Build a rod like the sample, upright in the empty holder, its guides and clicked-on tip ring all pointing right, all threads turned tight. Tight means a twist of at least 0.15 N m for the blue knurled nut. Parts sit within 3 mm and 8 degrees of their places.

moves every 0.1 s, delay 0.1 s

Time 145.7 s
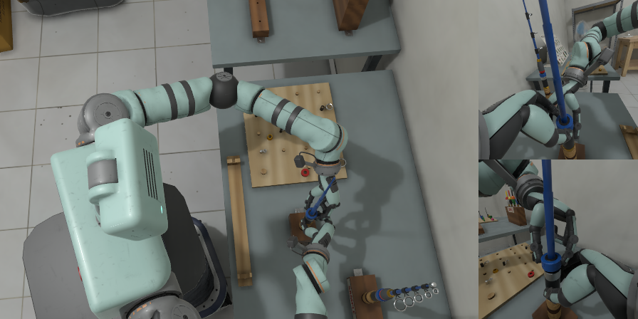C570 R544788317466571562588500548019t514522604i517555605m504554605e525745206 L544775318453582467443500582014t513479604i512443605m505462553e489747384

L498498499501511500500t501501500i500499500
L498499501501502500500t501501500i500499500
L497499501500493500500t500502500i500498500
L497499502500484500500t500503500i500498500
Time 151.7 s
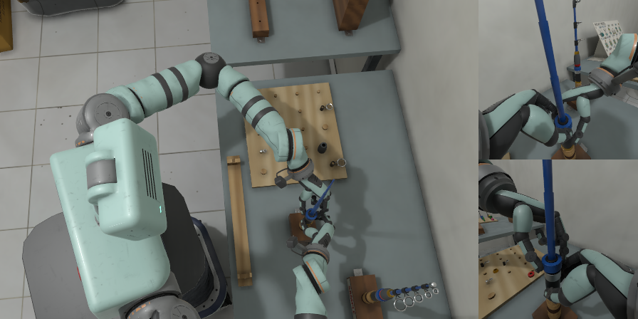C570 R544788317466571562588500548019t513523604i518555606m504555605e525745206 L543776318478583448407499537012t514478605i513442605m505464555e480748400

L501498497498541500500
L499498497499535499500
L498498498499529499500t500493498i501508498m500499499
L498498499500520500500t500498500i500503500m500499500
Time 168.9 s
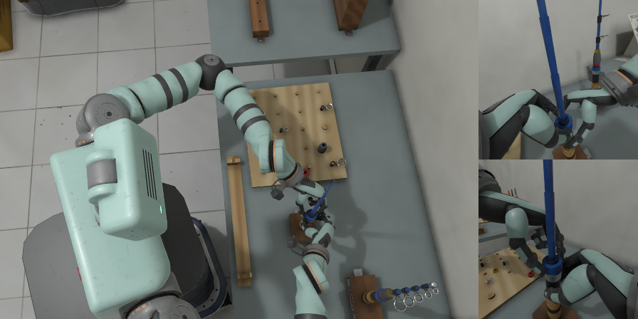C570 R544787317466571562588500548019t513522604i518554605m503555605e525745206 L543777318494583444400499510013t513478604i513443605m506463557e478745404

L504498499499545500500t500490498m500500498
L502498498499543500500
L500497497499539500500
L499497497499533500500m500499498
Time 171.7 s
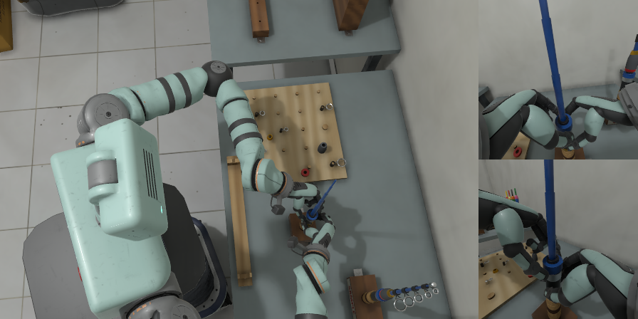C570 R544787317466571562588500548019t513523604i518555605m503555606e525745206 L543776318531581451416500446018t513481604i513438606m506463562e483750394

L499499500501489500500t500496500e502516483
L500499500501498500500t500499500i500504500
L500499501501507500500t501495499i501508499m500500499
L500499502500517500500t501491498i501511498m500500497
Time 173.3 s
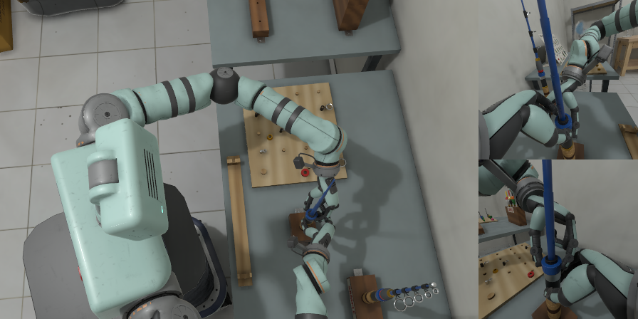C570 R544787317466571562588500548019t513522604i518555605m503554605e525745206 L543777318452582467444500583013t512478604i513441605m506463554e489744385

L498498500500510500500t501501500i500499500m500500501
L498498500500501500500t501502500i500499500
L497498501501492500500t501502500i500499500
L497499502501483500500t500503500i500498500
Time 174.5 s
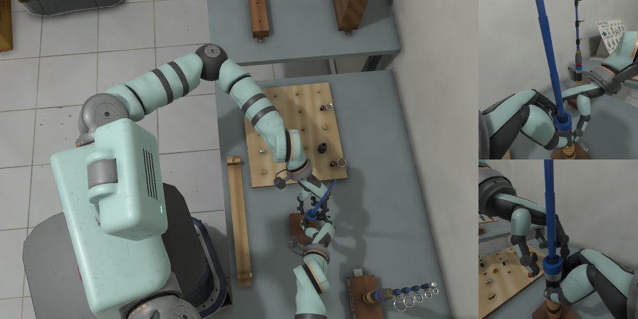C570 R544788317466571562588500548019t513523604i518555605m503555605e525745206 L542777318497582443400499503021t513483604i513437605m506463559e478745404

L499497500500458499500t500498500i500503500m499500503
L498498499500464499500t500496500i500506500
L498498499501470499500
L498498500501479500500t500496500i500506500e508514476
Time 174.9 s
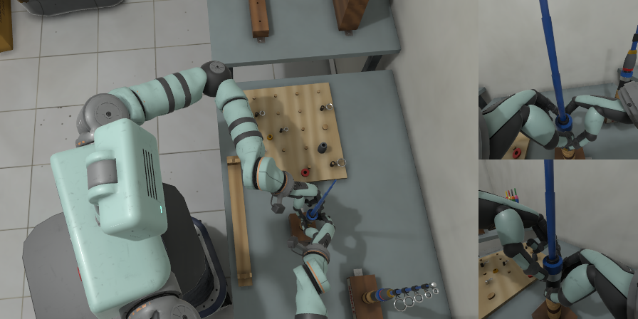C570 R544787317466571562588500548019t513523604i518555605m503555605e525745206 L543777318527582449412499452018t513482604i513439606m505463562e481750397

L499499500501487500500t500496500i500501499e502518482
L499499501501497500500t500497500i500505499
L499499501500506500500t501493499i501508498m500500498
L500499501500515500500t501490497i501512497
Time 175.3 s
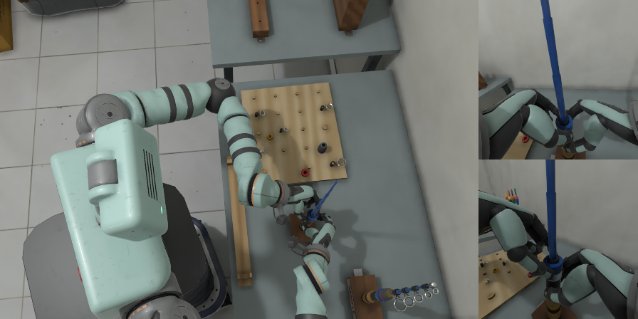C570 R544787317466571562588500548019t513523604i518555605m503555606e525745206 L543776318536582455423500437015t513480605i513442605m505463563e482755391

L501499501500523500500m500500497
L501499501500530500500t500489497i501512497m500500497
L501499502500537500500
L501500501500542501500m500500497
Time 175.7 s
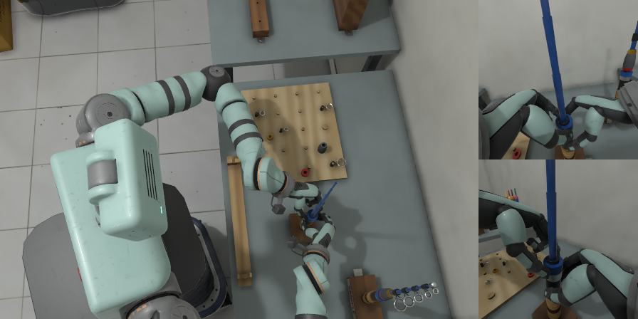C570 R544787317466571562588500548019t513523604i518555605m503555605e525745206 L543777318517582446405500470014t513479604i512443605m505463559e478750401

L501500501500545501500
L502499500499546500500
L504499499499546500500t500490498i502512497m500500498
L503498498499544500500
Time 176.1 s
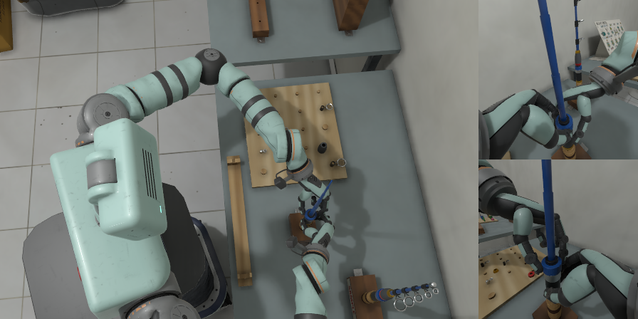C570 R544788317466571562588500548019t513522604i518554605m503554605e525745206 L543777318479583448407499536013t513479604i512443605m505463557e480744401

L500498497499541500500
L498498498499536500500m500500498
L498498498499530500500t500492498i501509498
L498498498500521499500t500497499i500504499m500500499
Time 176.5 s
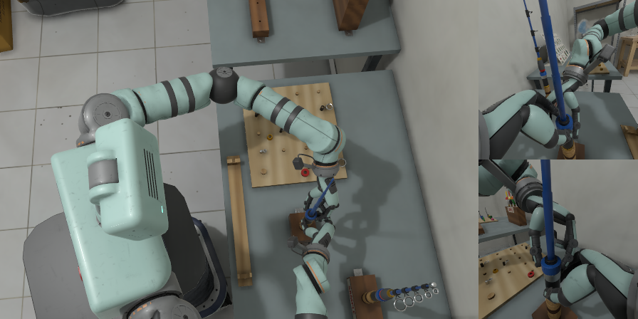C570 R544787317466571562588500548019t514522604i518554605m503554605e525745206 L544777318453582467442500581013t512479604i512443605m505463555e489745386

L498498499500512499500t500501500i500499500m500500501
L498499501500506500500
Lt501502500i501499500
Lt501503500i501499500
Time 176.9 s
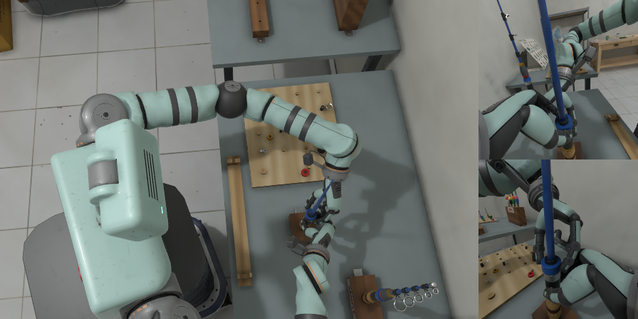C570 R544787317466571562588500548019t514522604i518554605m503554605e525745206 L544777318448582475457501590016t512480604i512440605m505463555e491743380

Lt500504500i500498500
L498498500t500502500
L498498500500496500500
L498498501500492500500
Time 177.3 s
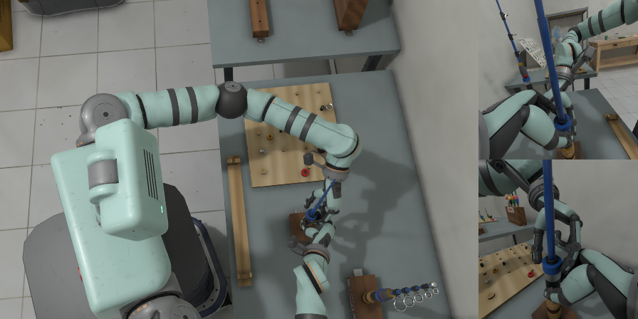C570 R544787317466571562588500548019t513522604i518554605m503554605e525745206 L543777318448582474456500590020t513483604i512438605m505463555e491744381

L498498502500485500500m500500501
L497499503500477500500
L497499503500469500500
L497499503501463500500m500500501
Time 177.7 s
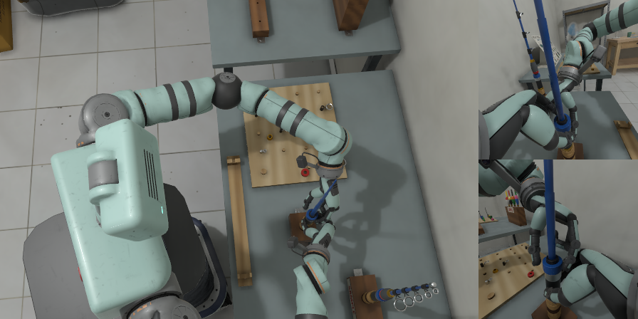C570 R544787317466571562588500548019t513522604i518555605m503554605e525745206 L543777318457582462432499574020t513483604i512438605m505463556e484746394

L496499502500459500500
L495499501500457499500e486487525
L494498500500456500500m500500503e490507511
L495498499499455500500e495522497
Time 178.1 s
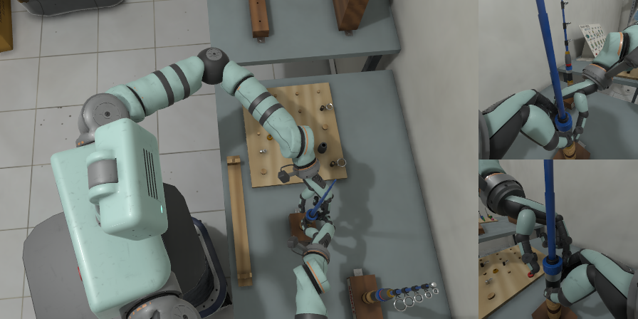C570 R544787317466571562588500548019t513522604i518555605m503555605e525745206 L543777318488583445402499520020t513483604i512438605m505463557e478743405

L497498499499456499500e503523486
L498497500500458499500i501501500m500500504
L498498500500463499500t500496501
L499498499501470499500
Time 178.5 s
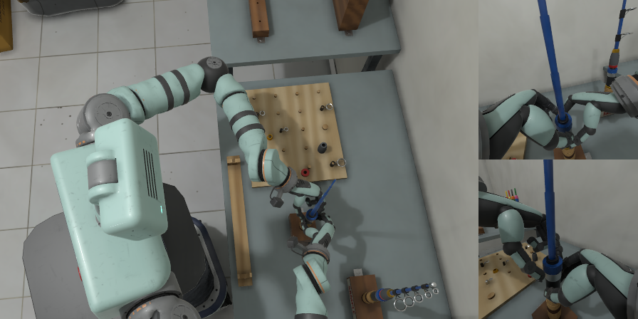C570 R544788317466571562588500548019t513523604i518555605m503555605e525745206 L543777318519582446407499465020t513483604i512438605m505463560e479750400

L499498499501478500500t500496500e508514475
L499498500501486500500t500495500e502518480
L499499500501496500500t500496499i500505499
L499500501501504500500t501492498i501509498m500500498
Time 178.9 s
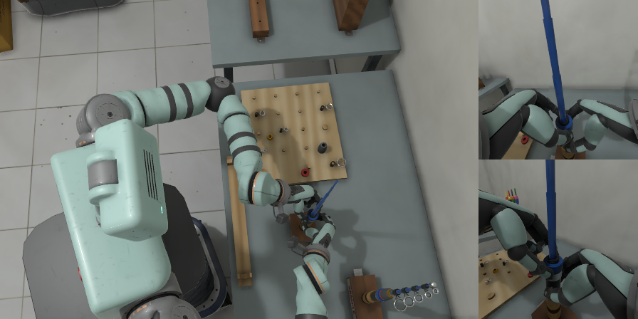C570 R544787317466571562588500548019t513523604i518555605m503555606e525745206 L543777318537582456424500435016t513479605i513438605m505463562e482757390

L500500502500514500500t501490497i501511498m500500497
L500499501500522500500
L501499502500530500500t500490497m500500497
L501499501500537500500t500490498m500500497
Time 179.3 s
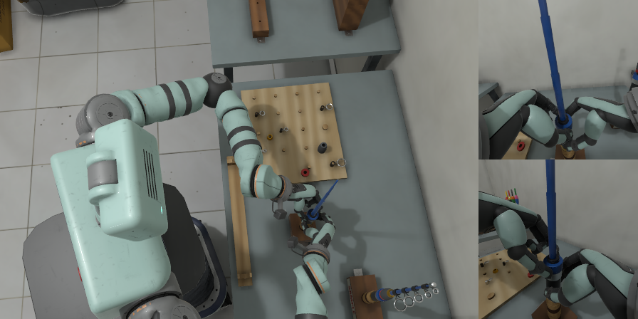C570 R544787317466571562588500548019t513523604i518555605m503555606e525745206 L543777318525582449410500456013t513478604i513441605m505463559e479754398

L501499501500542500500
L502499501499546501500t500491498i501510498m500500497
L503499501499547501500
L504498500499546500500
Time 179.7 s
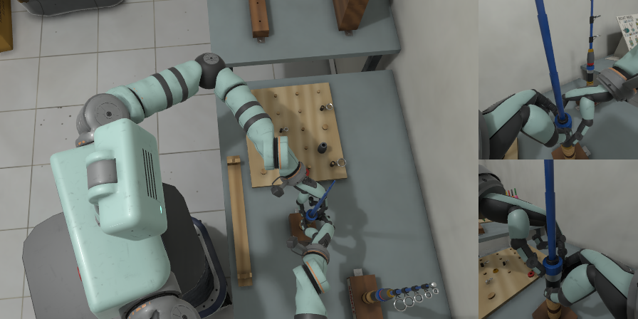C570 R544787317466571562588500548019t513523604i518555605m503555605e525745206 L543777318488583445402498518012t513477604i513441605m505463556e478745404

Rt499511497i500495499 L503498498499544499500m500500498
L501497497498542499500
L500497497498536500500
L499498498499530500500t500493498i501509498m500499499
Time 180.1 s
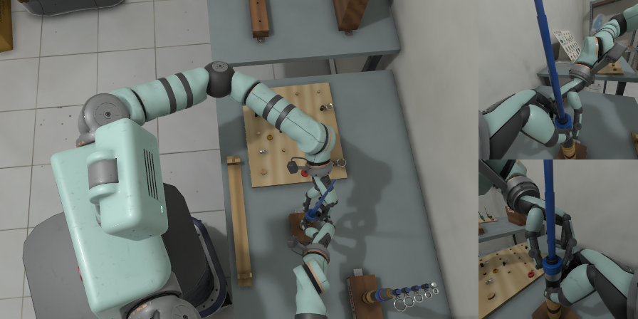C570 R544787317466571562588500548019t513523604i518555605m503555605e525745206 L544777318458582461432500574013t513477604i513441605m505463554e487746390

L498498499500521500500t500497499i500504499
L498498499500513500500t501500500i500499500m500500501
L498498500500504499500t500501500
L498498501501495499500t501502500i501498500
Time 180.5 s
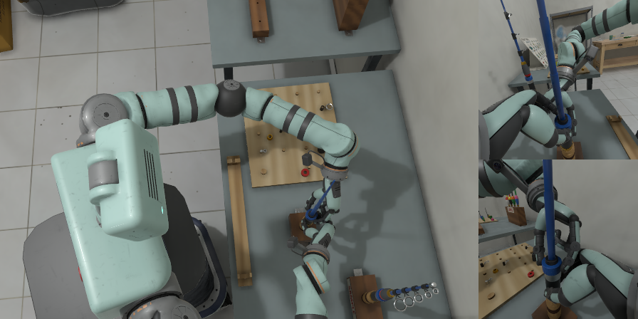C570 R544787317466571562588500548019t513523604i518555606m503555606e525745206 L543777318448582474455501589014t513478604i513439605m505463554e491744381

L497498502501485500500t501503500i501498500
L497499502500477500500
L497499503500470500500i500499500
L497499503500464500500t500502500m500500502
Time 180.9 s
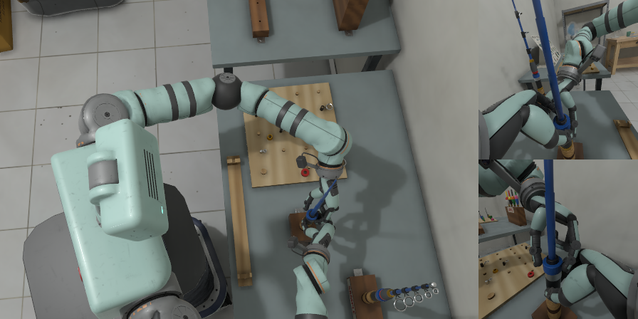C570 R544787317466571562588500548019t512523604i518555606m503555606e525745206 L543777318457582462433500574018t513481604i514437605m505463555e484746394

L497499502500460500500t499503500i499500500m500501505
L496499502500457500500m500500505e486488526
L494499501499457500500m500500505e490497514
Rt501511497 L494498499499457500500
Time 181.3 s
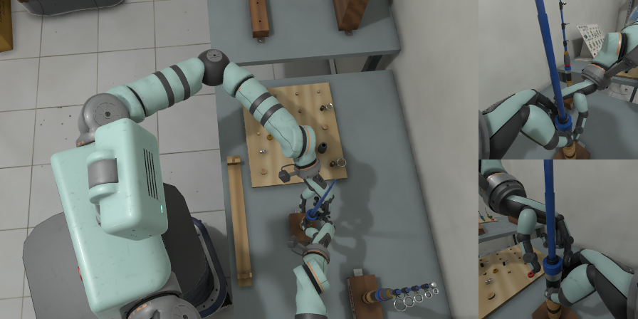C570 R544787317466571562588500548019t512523604i518555606m503555606e525745206 L543777318482583447405499530020t513483604i513437605m505464559e479743404

L497498499500456499500m500500502
L498497499500457499500m500500502
L498497499500463499500t500496500
L499498499500469499500m500500501
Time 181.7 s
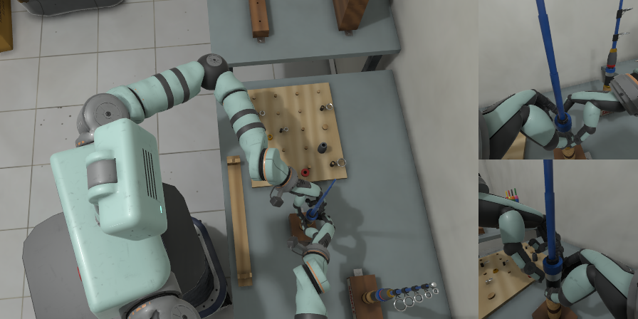C570 R544787317466571562588500548019t512523604i518555606m503555606e525745206 L543777318522582447408499460021t513484604i513437605m505464562e481749398

L499499500501476500500
L498499500501484500500t500497500e504517479
L498498500501492500500t500497500e500518486
L499499501501497500500
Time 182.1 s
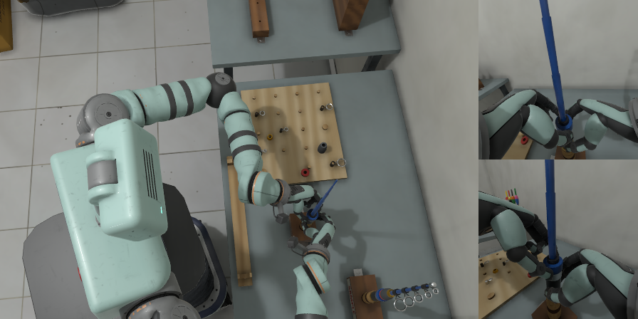C570 R544787317466571562588500548019t513523604i518555606m503555606e525745206 L543777318537582456424500435017t513480604i513437605m505464562e483754391

Lt501500500i500502500
Rt502510497i499493498m500495498 Lt500496499i500506499m500500499
Lt501492498i501510498m500500497
Lt500491498i501510498
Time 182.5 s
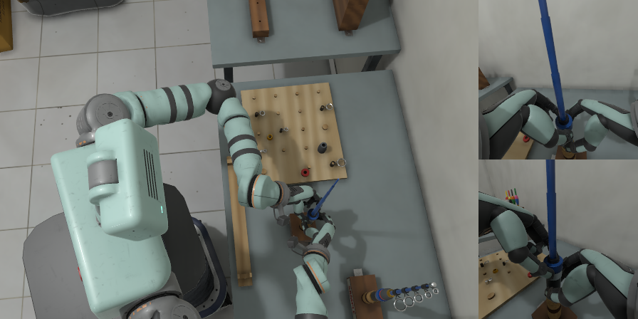C570 R544787317466571562588500548019t513524604i518556606m503555606e525745206 L543777318538582457425500434014t513479604i513440605m505464562e483756389

Lt501490498m500500497
Lm500500497
Rt502520493i499487495m500492497 Lt502480494i502517495
Rt504531486i499479491m501488495 Lt503469487i504528488m500500497
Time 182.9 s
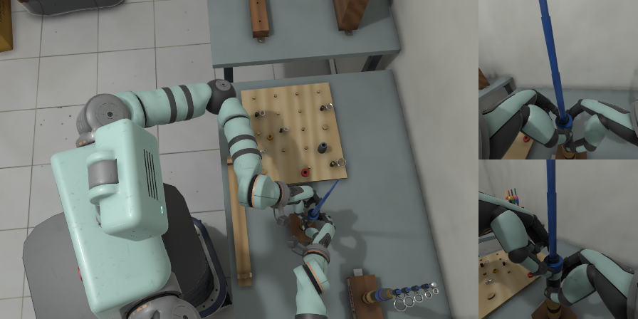C570 R544787317466571562588500548018t513524604i518555606m503555605e525745206 L543777318538582457425500434012t513478604i513442605m505463558e483756389

Rt504533484i499477490m501487495 L499498500t504466485i505531486
Rt504533484i499477490 Lt504466484i505532485m500500497
Rm501486495
Ri499476490 Lm500500498
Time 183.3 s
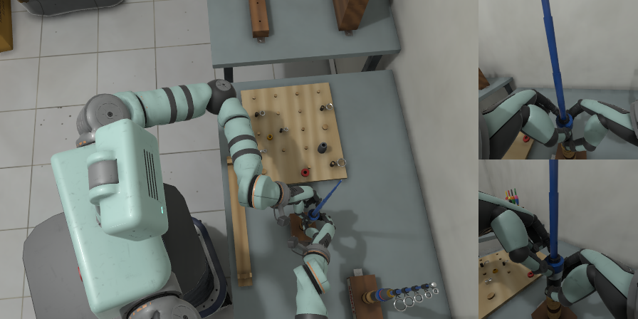C570 R544787317466571562588500548017t513525604i516555605m503555605e525745206 L543777318538582457425500434011t513476604i513442605m505463555e483756389

Li505532485m500499498
hold
hold
L499499501500507500500
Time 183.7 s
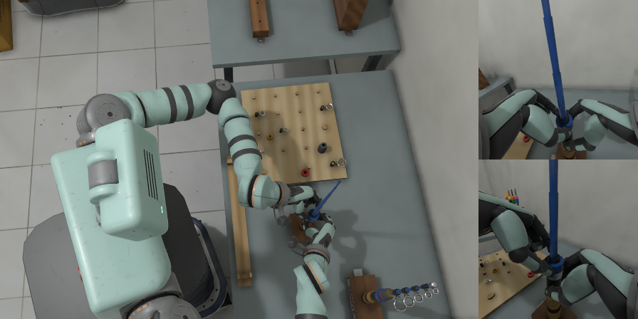C570 R544787317466571562588500548017t513525604i518555605m503555605e525745206 L543777318538582457425500434011t513476604i513442605m505462553e483756389

L500499501500515500500
L500499502499518500500
L500498502499519500500
L500498501500519500500
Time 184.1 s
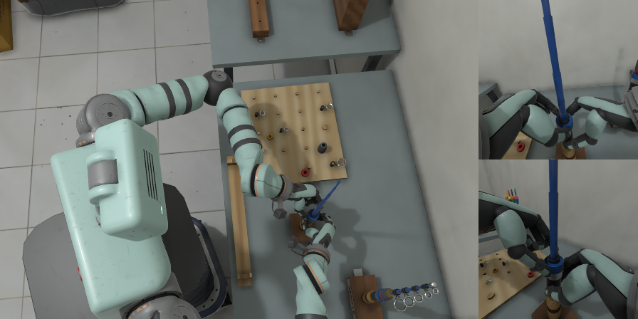C570 R544787317466571562588500548017t513525604i518554605m503555605e525745206 L543777318526582449411499454011t513476604i513442605m505462553e480753397

L500499500500519499500e494490515
L500499500500519500500
L500498501500518500500
L500498501499518500500
